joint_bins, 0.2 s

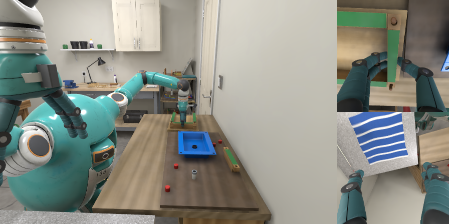R joints 49 140 1 102 -36 107 113, 300 -366 311, 0 0 -100, 0 100 0, 126, tips 0 -75 146, 12 74 147, -12 74 147. L joints 88 114 -66 116 -74 84 -58, 382 454 53, 0 4 -100, 13 -99 -4, 14, tips 0 15 145, 12 -16 146, -12 -16 146. Torso joints 419. Base. Camera 557 -568 454, -24 92 -30, 97 25 0

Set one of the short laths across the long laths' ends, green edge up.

128 128 128 128 128 128 128 255 128 128 128 128 128 128 128 128 128 128 128 128 128 128 128 128 2 128 141 133 128 116 132 128 116 132 128 128 128 128
